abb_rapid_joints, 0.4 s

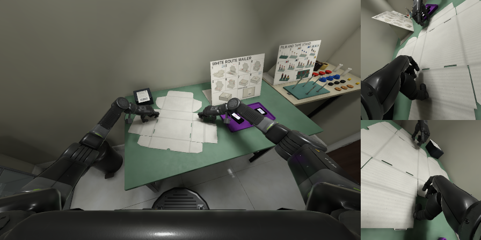R joints 53 34 -65 60 103 -48 -64, 557 -166 14, 7 13 -99, 39 91 15, 26, tips 16 18 106, 16 75 108, 6 44 74, -10 40 66, -21 39 60. L joints 41 26 -34 58 81 -63 -70, 564 188 17, 10 -13 -99, -36 92 -16, 26, tips 16 -19 106, 16 -75 108, 6 -43 74, -10 -40 66, -21 -39 60. Torso joints 358. Base. Head 0 52. Camera 71 -1 643, 62 0 -79, 0 -100 0
T_ROB_R: MoveAbsJ [52.5,33.8,-65.1,60.4,103.0,-47.9,-64.1], vmax, fine, tool0;
T_ROB_R: g_MoveTo 25.8;
T_ROB_R: Set_thumb [16.3,18.4,106.1];
T_ROB_R: Set_index [16.4,74.9,107.6];
T_ROB_R: Set_middle [6.3,43.5,74.4];
T_ROB_R: Set_ring [-10.1,40.3,66.2];
T_ROB_R: Set_little [-20.8,38.8,59.7];
T_ROB_L: MoveAbsJ [41.5,26.4,-33.7,58.2,81.3,-63.2,-70.0], vmax, fine, tool0;
T_ROB_L: g_MoveTo 25.6;
T_ROB_L: Set_thumb [16.3,-18.6,106.4];
T_ROB_L: Set_index [16.4,-74.9,107.6];
T_ROB_L: Set_middle [6.3,-43.4,74.4];
T_ROB_L: Set_ring [-9.9,-39.9,65.9];
T_ROB_L: Set_little [-21.2,-39.4,60.1];
Set_torso [357.5];
Set_base [0.0,0.0,0.0];
Set_head [-0.1,51.5];

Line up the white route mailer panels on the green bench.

T_ROB_R: MoveAbsJ [53.3,29.8,-67.9,57.6,100.3,-40.8,-60.0], vmax, fine, tool0;
T_ROB_R: Set_thumb [16.3,18.4,106.0];
T_ROB_R: Set_index [16.1,74.7,107.8];
T_ROB_R: Set_middle [6.3,43.5,73.8];
T_ROB_R: Set_ring [-10.2,40.4,66.7];
T_ROB_R: Set_little [-20.4,38.8,59.6];
T_ROB_L: MoveAbsJ [45.3,21.6,-29.3,44.7,84.8,-56.4,-91.5], vmax, fine, tool0;
T_ROB_L: g_MoveTo 25.4;
T_ROB_L: Set_thumb [16.5,-18.8,106.4];
T_ROB_L: Set_index [16.1,-74.7,107.8];
T_ROB_L: Set_middle [6.3,-43.4,73.8];
T_ROB_L: Set_ring [-10.0,-39.9,66.0];
T_ROB_L: Set_little [-20.4,-39.8,60.4];
Set_head [0.1,51.5];
